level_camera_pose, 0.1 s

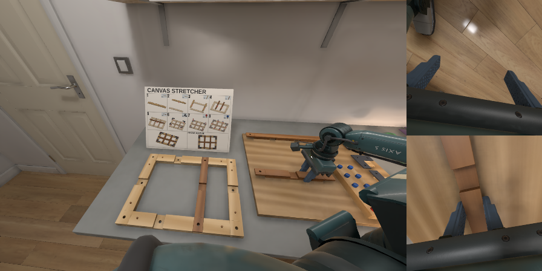R 405 478 336, 1 100 0, 9 0 100, 29. L -344 939 -220, 0 100 1, -94 1 -35, 110. Base. Head -20 39. Camera 1342, 0 63 77, 100 0 0
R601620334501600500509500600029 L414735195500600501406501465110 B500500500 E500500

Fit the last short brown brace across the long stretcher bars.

R600614334500600500508500600000 E501500
